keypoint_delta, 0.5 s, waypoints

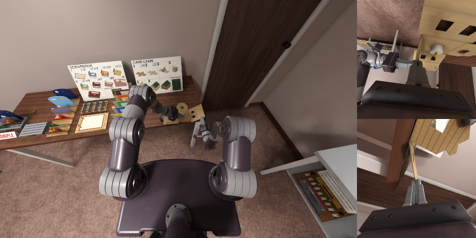R 185 789 509, -13 1 99, -52 -85 -7, 1. L 29 755 501, 76 64 11, -13 -2 99, 2. Base. Head 0 57. Camera 837, 0 84 54, 100 0 0

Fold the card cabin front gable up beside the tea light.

R469469497504490500497510499 L501500500501500494500500502 B500500500 E499500
